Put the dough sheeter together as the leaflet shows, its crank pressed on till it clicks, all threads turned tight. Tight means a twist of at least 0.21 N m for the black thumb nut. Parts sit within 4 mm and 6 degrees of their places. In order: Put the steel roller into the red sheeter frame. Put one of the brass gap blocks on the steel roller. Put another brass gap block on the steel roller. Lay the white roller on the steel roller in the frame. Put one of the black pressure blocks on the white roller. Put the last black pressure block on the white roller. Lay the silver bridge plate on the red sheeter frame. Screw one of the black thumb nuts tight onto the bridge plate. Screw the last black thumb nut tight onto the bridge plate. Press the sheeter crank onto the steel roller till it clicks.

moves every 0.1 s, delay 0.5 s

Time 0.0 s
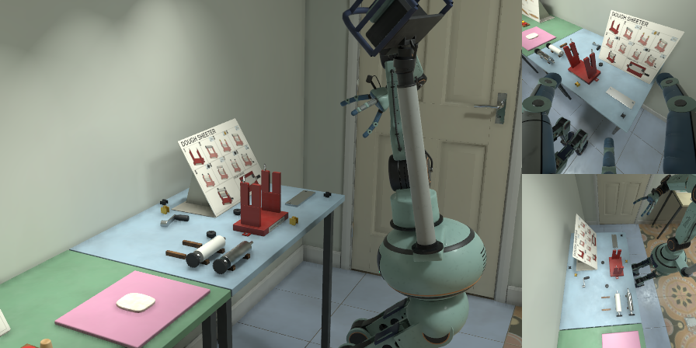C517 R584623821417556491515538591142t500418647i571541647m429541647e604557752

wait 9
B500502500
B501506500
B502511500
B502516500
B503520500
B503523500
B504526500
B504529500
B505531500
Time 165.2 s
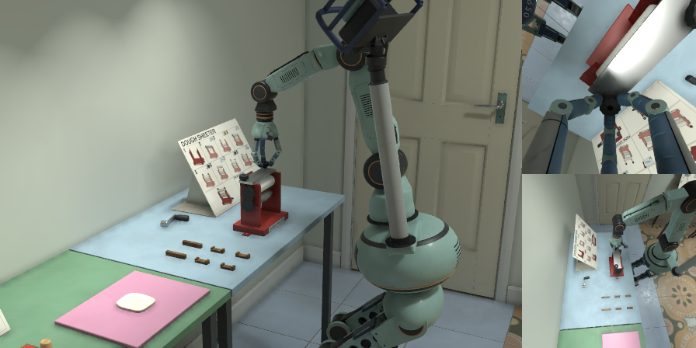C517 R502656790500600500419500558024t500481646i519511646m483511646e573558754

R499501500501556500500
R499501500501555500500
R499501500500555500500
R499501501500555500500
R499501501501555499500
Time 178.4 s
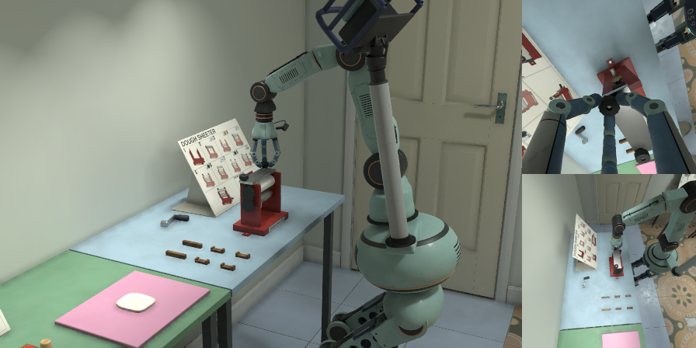C517 R502656790500600500475500403025t500480645i518509646m482511645e573558754

R500500501500556500500
R500499501500556500500
R500499501500555500500
R500499501500557499500
R500499501500556499500
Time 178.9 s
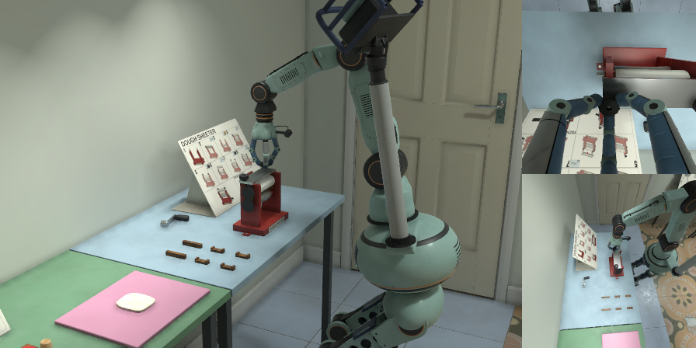C517 R502656790500600500403500474025t500480646i518509646m482511645e573558754

R500500501501556500500
R500499501501556500500
R500499501500555500500
R500500501500555500500
R501499501501556499500
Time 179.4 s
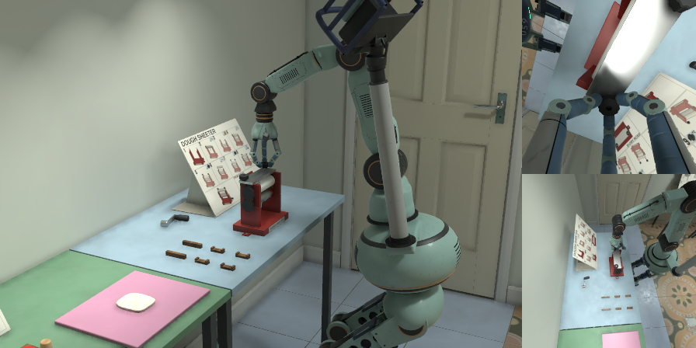C517 R502656790500600499423500564025t500480646i518509646m482511645e572558754

R501499501500557499500
R501500500500557500500
R501499500501556500500
R501499500501556499500
R500500500500556499500
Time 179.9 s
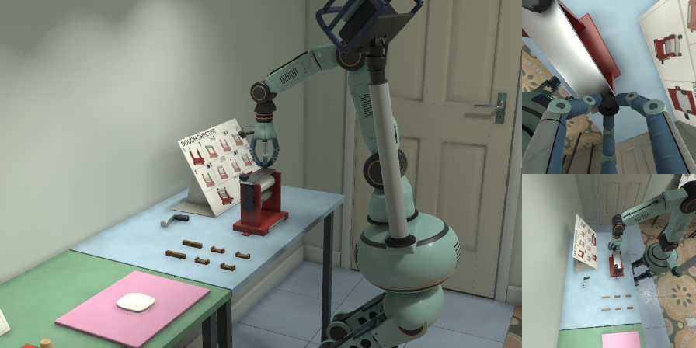C517 R501656790500600500528500596025t500480646i517509646m482510645e572558754

R500500500500555500500
R500499500500551500500
R500499500500532500500
R500499500500511500500
Rt500517491i477488486m522488487
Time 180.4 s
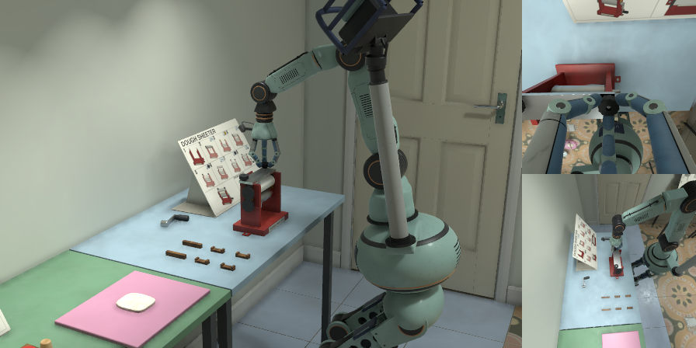C517 R501656790500600500598500522025t500480646i517509646m481510645e572558754

Rt500513494i481491490m518491491
hold
Ri481490490
hold
hold
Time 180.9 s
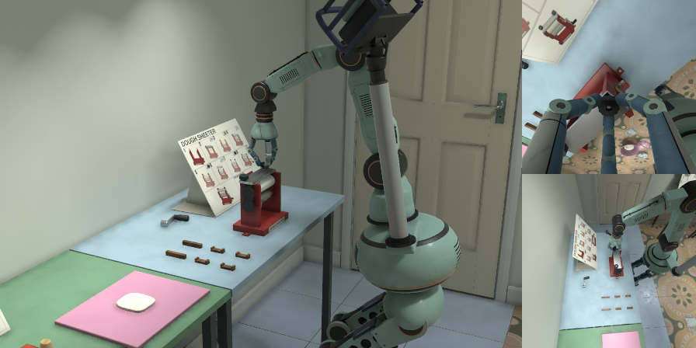C517 R502656790499600500596500473025t500480646i517510646m481510646e573558754

hold
R500499499500497500500t500507497i490495496m510495496
R500499499500491500500t500499500i499500500m501500500
R500499500500471500500t500498500i502501500m498501500
R500499500500452500500t500496500i503502500m497502500
R500500500500443500500t500496500i504501500m497503500
R500500500499441500500i503501500
R500500500499440500500i504501500m499501500
R500500500500441501500t500499500
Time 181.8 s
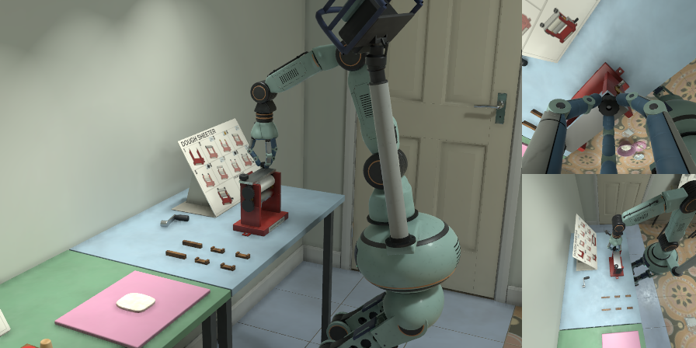C517 R502656790500600500599500484028t500478646i518511647m480510647e573558754

R500500500500441501500m499500500
R500500500499441500500
R500500500499441500500t500499500
R500500500500441500500
R500500500500441500500
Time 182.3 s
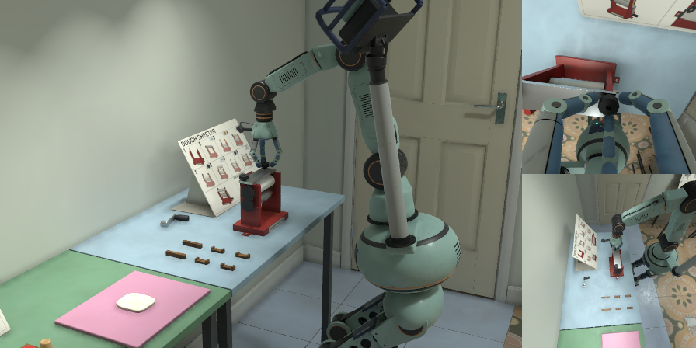C517 R502656790500600500561500579037t500474646i523513647m477513646e573558754

R500500500499441500500
R500500500499442500500
R500500500500442501500
R500500500500442501500
R500500500500441500500
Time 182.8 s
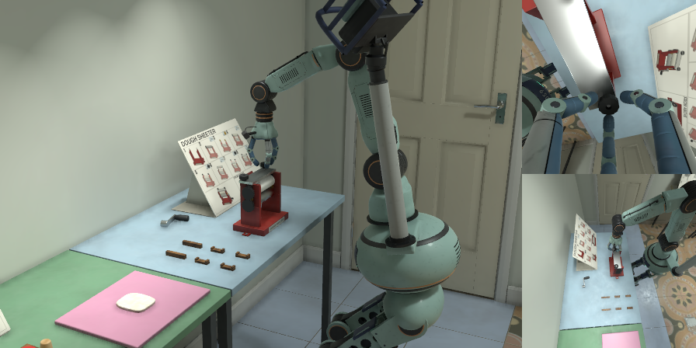C517 R502656790500600500455500589039t500473646i524513647m476513647e572558754

R500500500500441500500
R500500500500441500500
R500500500500441500500
R500500500499442500500
R500500500499442500500
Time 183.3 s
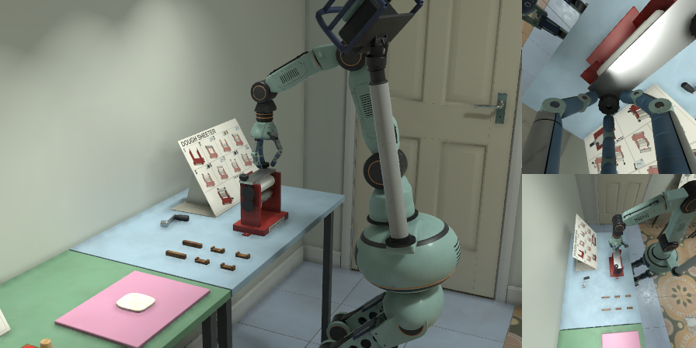C517 R502656790499600500400499499039t500473646i524513647m476513647e573558754

R500500500500442500500
R500500500500441501500
R500500500500441501500
R500500500500440500500
R500500500500444500500
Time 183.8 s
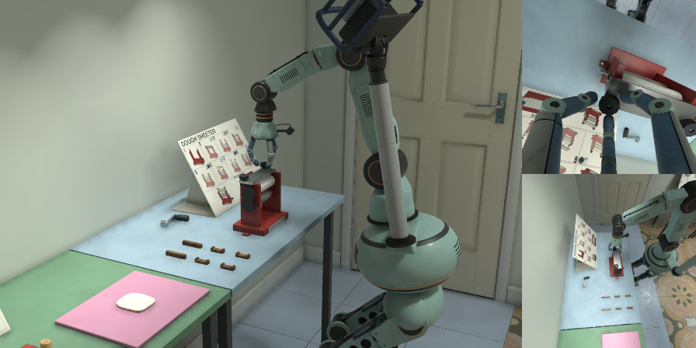C517 R502656790500600499457499410039t500473646i524513647m476513647e572558754

R500500500500466500500
R500500500500487500500
R500500500
hold
hold
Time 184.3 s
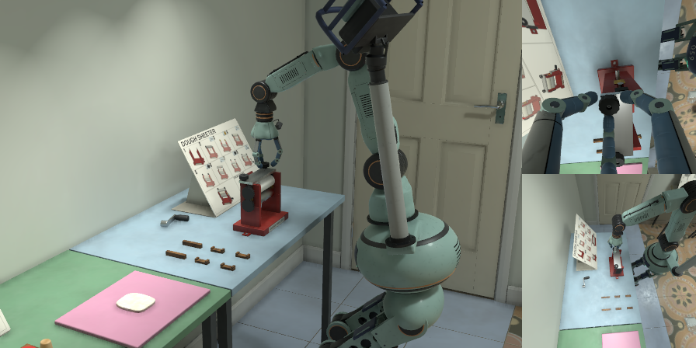C517 R502656790500600500561500421039t500473646i524513647m476513647e572558754

hold
hold
R500501500
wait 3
R500500500500503500500t500504501i495497500m504498500
R500500500500506500500
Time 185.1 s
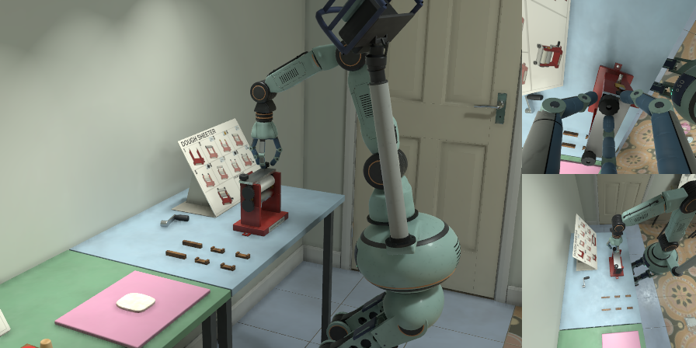C517 R502656790500600500576500435039t500473646i524513647m476513647e572558754

R500500500500509500500t500504500i494497499m504498500
R500500500500512500500t500506500i494497500m505498500
R500500500500518500500t500506500i499500500m505498500
R500500500500526500500t500501499i498500499m501499499
R500500500500539500500t500508496i487494493m511493494
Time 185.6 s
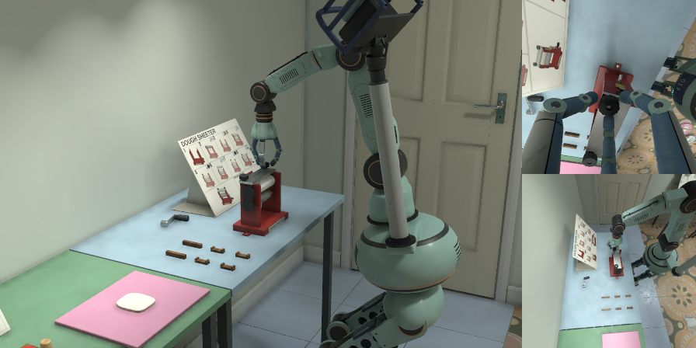C517 R502656790500600500572500430032t500476647i520511647m479512647e572558754

R500500500500550500500t500515492i477489487m519487488
R500500500501554500500t500516492i477489487m520487488
R500500500501555499500t500517492i476488486m522486487
R499499500500556499500t500518491i474488484m524484485
R499499500500557500500t500519490i472488483m525483484
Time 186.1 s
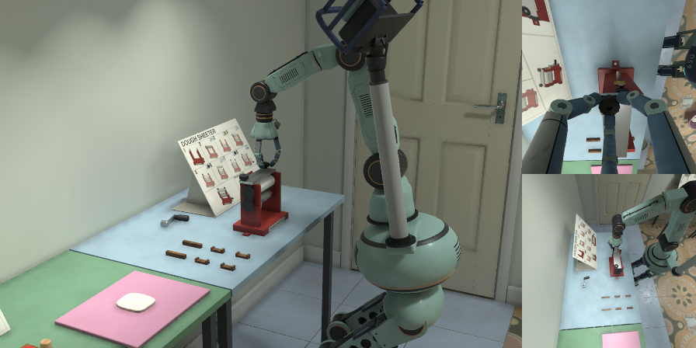C517 R502656790500600500535500406028t500478647i519510647m481512647e572558754

R500499501500555500500
R500499501500556500500
R499499501501556500500
R499499501501556500500
R500499501500555500500
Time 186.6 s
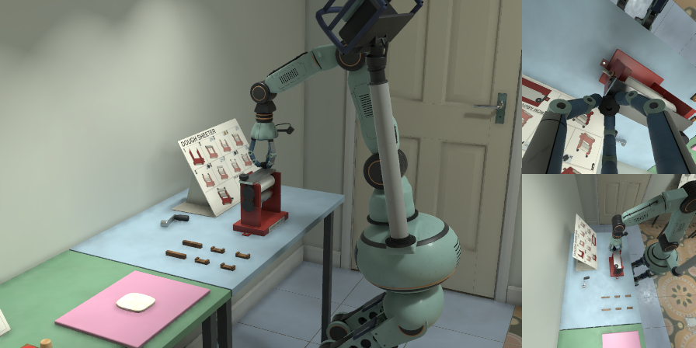C517 R502656790500600500437500422025t500480646i519508646m482511646e572558754

R500499501500556500500i471490483
R500499501500555499500
R500499501500556499500
R500499501500556500500
R500499501501556500500
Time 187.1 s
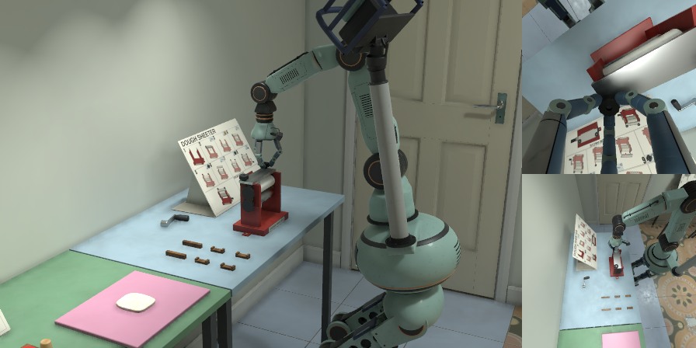C517 R502656790500600500401500517025t500480646i519508646m482511646e573558754

R500499501501556500500i471491483
R500499501500557500500
R501499501500557500500
R501499501500556499500
R501499501500555499500
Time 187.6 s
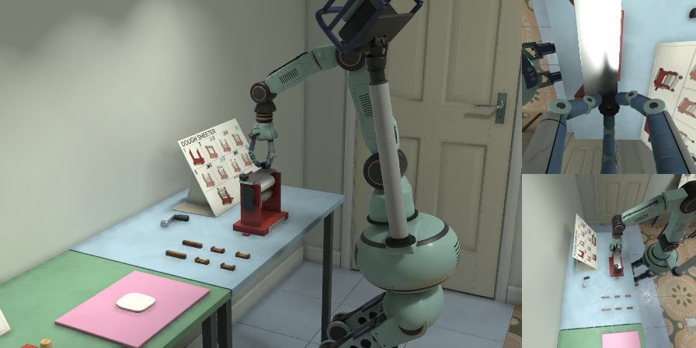C517 R501656790500600500465500594025t500480646i518508646m482511646e572558754

R501499501500555500500
R501499500501556500500
R501499500501557499500
R501499500500556499500
R501499500500552500500
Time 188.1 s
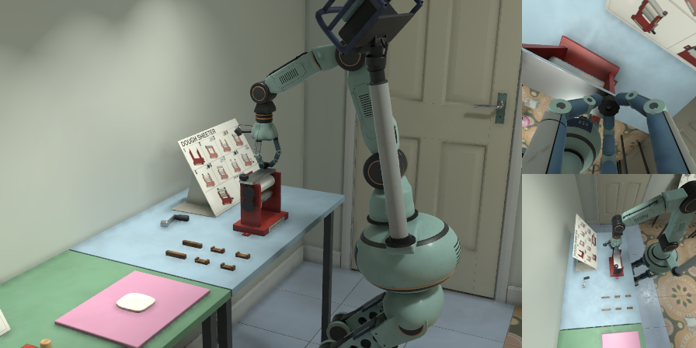C517 R501657790500600500565500576025t500480646i518509646m481510646e572558754

R501499500500532500500
R500499499500511500500
hold
hold
R500499500500497500500t500514493i479491488m521488488
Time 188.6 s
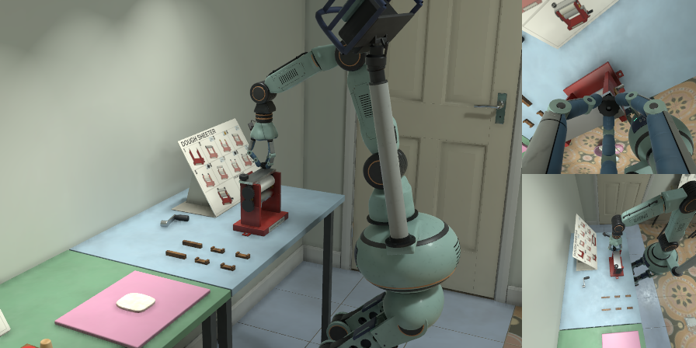C517 R502657790500600500598500482025t500480646i517509646m481510646e572558754

R500499500500490500500t500505498i492498497m507496497
R500499499500471500500t500499500i501500500m499500500
R500499499500452501500t500497500i503501500m498501500
R500500500500443501500t500496500i504501500m497503500
R501500500500441500500
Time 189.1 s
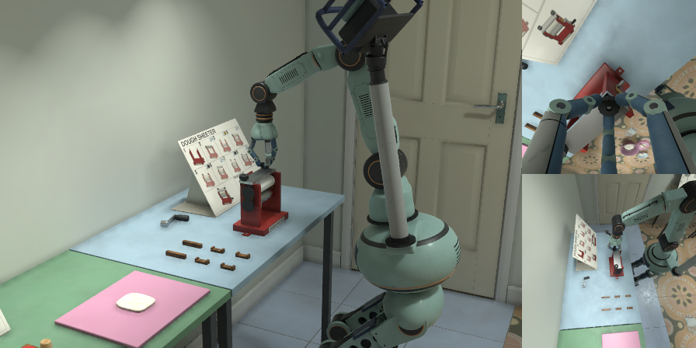C517 R502657790500600500597500474025t500480646i517509646m481511646e572558754

R500500500500441500500t500498500i502501500
R500500500499441500500t500499500i503502500
R500500500499440500500t500498500
R500500500500442501500
R500500500500441501500
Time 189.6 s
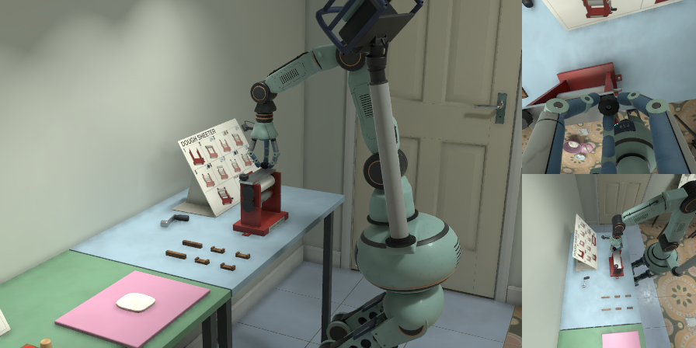C517 R502656790500600500584500555034t500475646i521511646m477513647e572558754

R500500500499441500500
R500500500499441500500
R500500500500441500500
R500500500500442500500
R500500500500441500500
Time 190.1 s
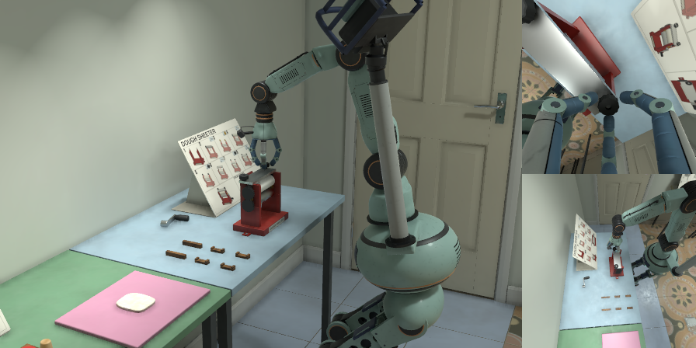C517 R502656790499600500488500599038t500473646i524513646m477513647e573558754

R500500500500441500500
R500500500499441500500
R500500500499442500500
R500500500500442501500
R500500500500441501500
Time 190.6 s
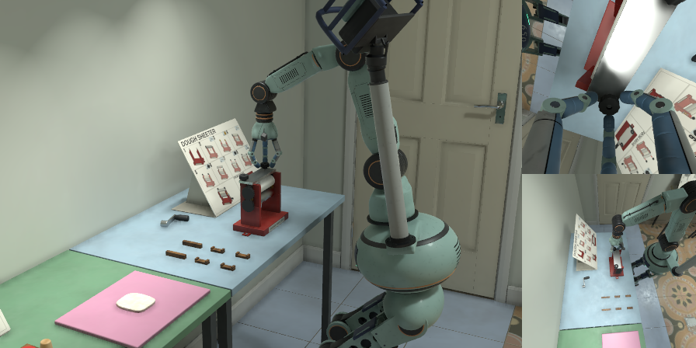C517 R502656790500600500405500532038t500473646i524513646m477513647e572558754

R500500500500440500500
R500500500500440500500
R500500500500442500500
R500500500500442500500
R500500500500441500500
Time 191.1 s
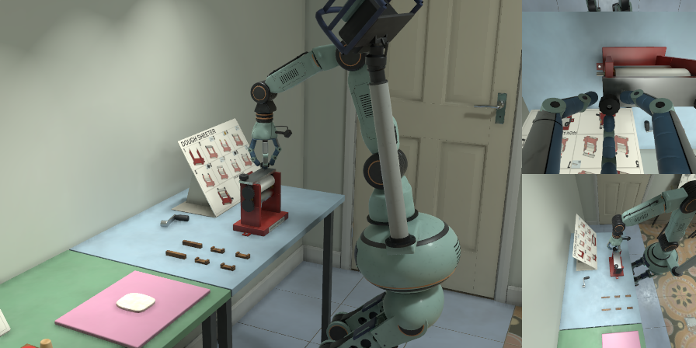C517 R502656790499600500438500422038t500473646i524513646m477513647e573558754

R500500500499441500500
R500500500499445500500
R500500500500465501500
R500500500500488501500
R500500500500498500500
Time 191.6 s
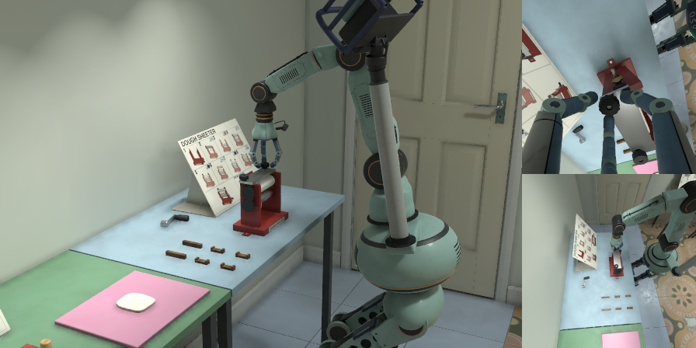C517 R502656790500600500542500409038t500473646i524513646m477513647e572558754

hold
R500500500500501500500t500504500i496498500m504498500
R500500500500503500500
R500500500500506500500i496498500m504498500
R500500500500509500500t500504500i496498500m504497500
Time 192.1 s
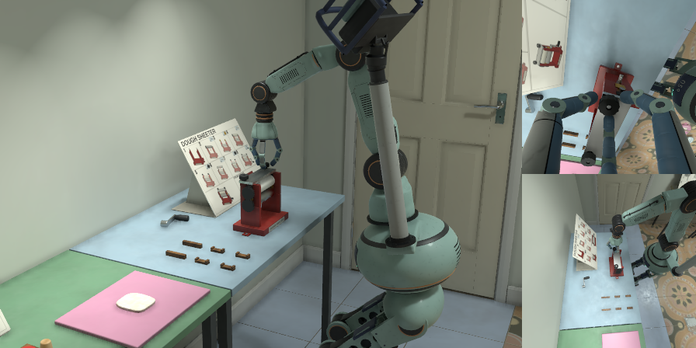C517 R502656790500600500576500435038t500473646i524513646m477513647e572558754

R500500500500512500500i496498501m505497500
R500500500500518500500t500504500i496498500m500500499
R500500500500526500500t500503499i495497498m506496497
R500500500500540500500t500511495i484492491m516489491
R500500500501552499500t500514493i480490488m520487489
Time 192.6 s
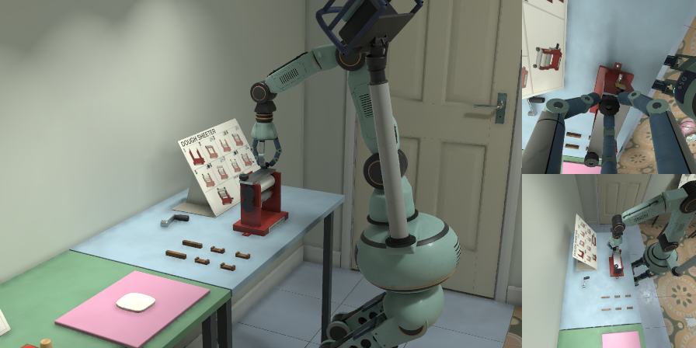C517 R502656790500600500570500429030t500477646i520511646m480512647e572558754

R500500500501556499500t500515493i480490488m520487489
R500500501500556500500t500516492i478489487m522486487
R500500501500558500500t500518491i475488485m524484485
R500500500500558500500t500519490i474487483m525484483
R500500500500556500500
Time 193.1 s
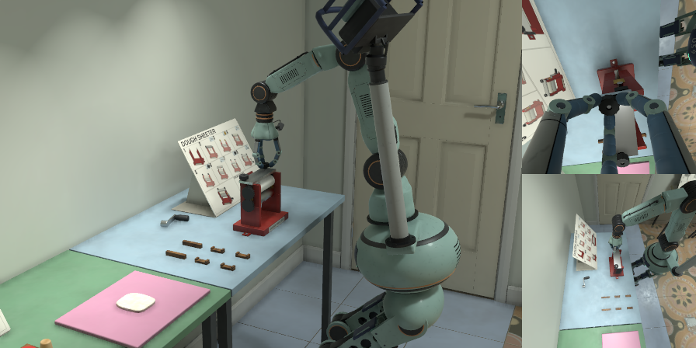C517 R502656790500600500515500401025t500480646i518509646m482511646e572558754

R500499501500556499500m524484484
R500499501500557499500
R500500500500558500500
R500499500501557500500
R500499501500558499500
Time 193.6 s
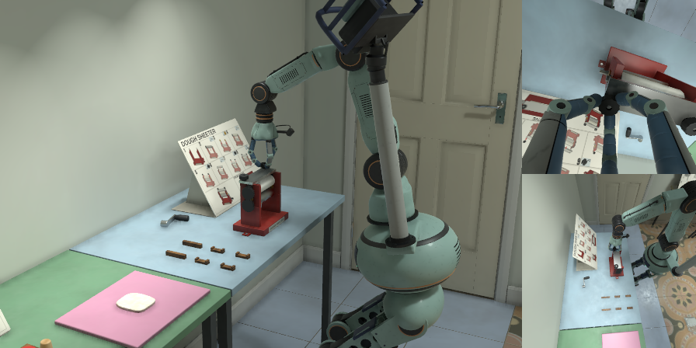C517 R502657790499600500415499448024t500480646i518509646m483511646e573558754

R500500501500557499500
R500499501500557500500
R500499500501557500500
R500499500501557500500i474489484m523483485
R500499501500558500500
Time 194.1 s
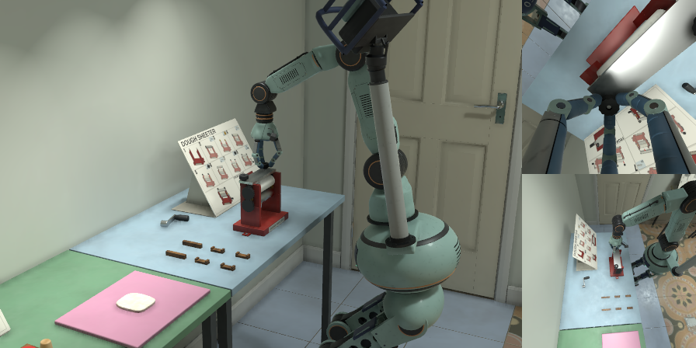C517 R502657790500600500409500541024t500480646i518509646m483511646e572558754

R500499501500557500500
R500499500500557500500t500517492i476490486m521484487
R500499500501558500500t500519490i473490484m522483485
R500499501501558500500m521481485
R499499501500554500500i470494483m519479485
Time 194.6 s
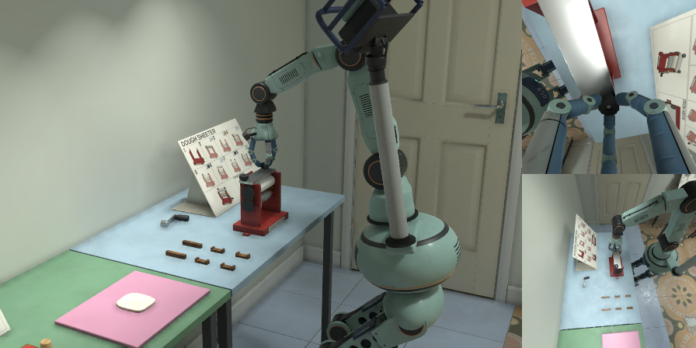C517 R502657790500600500504500600024t500480646i518509646m483511646e572558754

R500499500500534499500i470498485m517475485
R501499500500513500500t500519490i471502485m515470484
Ri471505486m513468484
Ri472506487m513466484
R502499498500504499500t501519490i472508487m513465483
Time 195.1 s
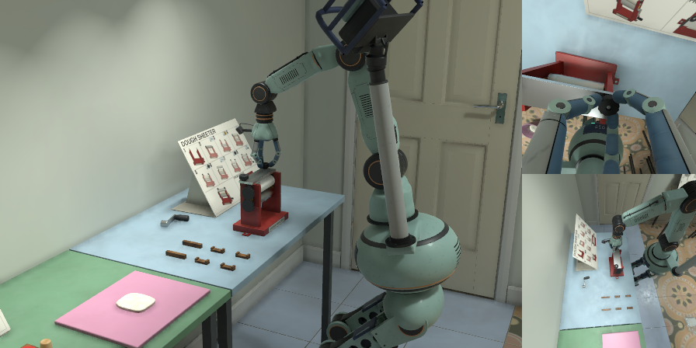C517 R501657790500600500586500550024t500480645i519500644m489518645e572558754

R502499498500525499500
R502499498500542500500t501520490i472510488
R501499497500532500500
R500499496500513500500
Rt501521489i474507488m512464483
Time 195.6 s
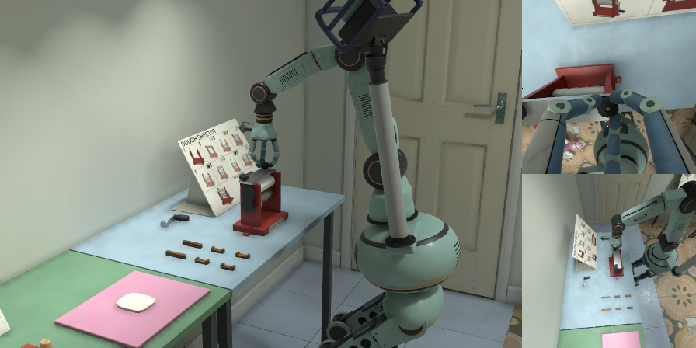C517 R501657790500600500590500544024t500480645i517500644m488518645e572558754

hold
R500499497500500500500t501516493i479503491m511472488
R500499497500498500500t500505498i493500498m505492497
R500499497500492500500t500499500i501500500m499500500
R500499497500475500500t500497500i502502500m497501500
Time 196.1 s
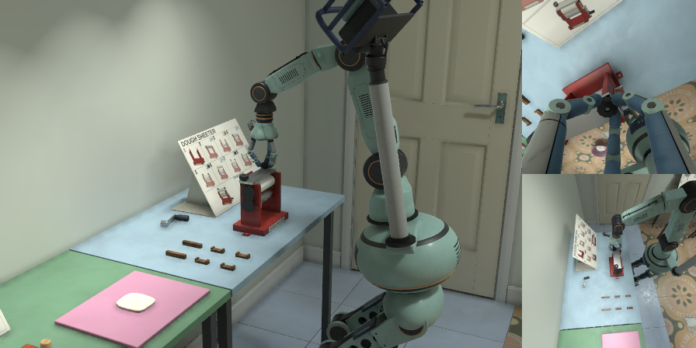C517 R502657791500600500600500505023t500480645i516504644m488518645e572558754

R500500498500458500500t500495500i503503500m495502500
R500500499500450500500m496501500
R500500499499448500500t500498500i501501499
R500500499499449500500t500501500
R500500500500453500500
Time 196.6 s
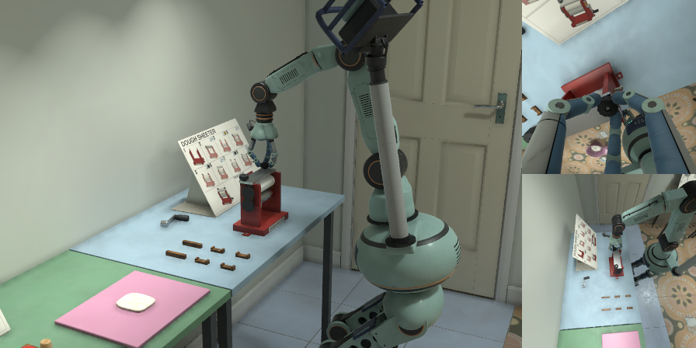C517 R502656790500600500595500531029t500477646i520506645m486520646e572558754

R500500500500471500500
hold
Ri499499500
hold
Rt500503501i497503502m499489501
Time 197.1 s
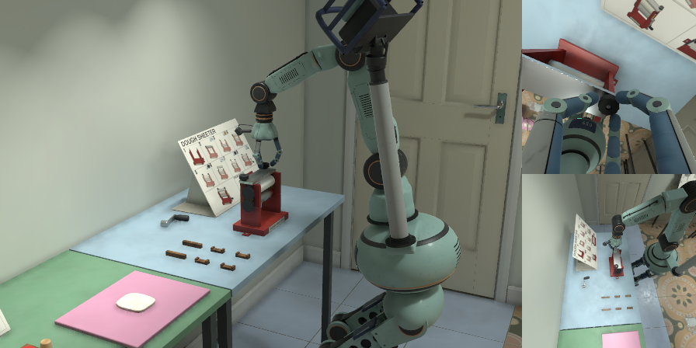C517 R502656790500600500539500592034t500475646i521508645m483521646e572558754

R500500500500503500500i501505502
R500500500500506500500t500504500m500491500
R500500500500508500500t500501499i499501500m500497499
R500500500500511500500t500507497i490495496m510495495
R500500501500518500500t500514493i481490491m518491490
R500500501500527500500t500519491i477487487m524487486
